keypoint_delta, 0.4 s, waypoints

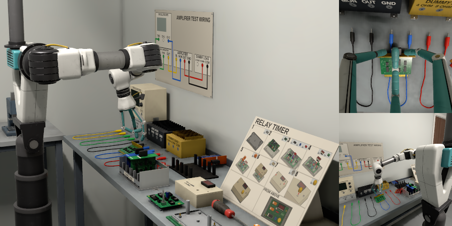R -149 615 2388, 23 97 10, -2 11 -99, 49, tips 0 -31 200, 27 16 200, 27 -16 165. Base. Camera 676, 0 21 98, 100 0 0

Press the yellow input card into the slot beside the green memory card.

R502512500500500496500500504t500500500i500500500m500500500 B500500500
